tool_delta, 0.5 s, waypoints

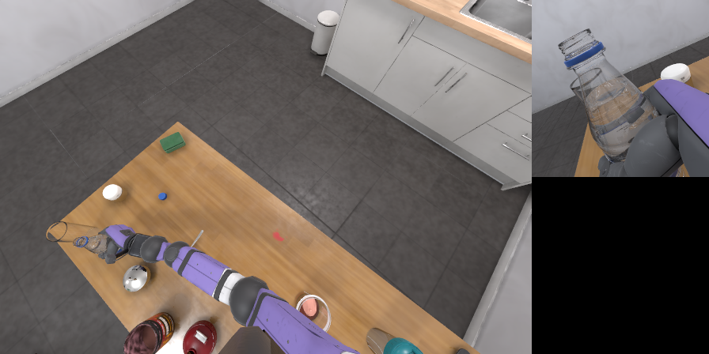R -556 683 12, -79 42 -44, -48 0 87, 31, tips 17 21 120, 20 70 123, 4 64 122, -12 71 119, -28 76 107. Base. Head -47 69. Camera 781, 0 93 36, 100 0 0

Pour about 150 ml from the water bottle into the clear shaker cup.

R532502447503498496485t500532489i500491498m501484493r501492498l501495500
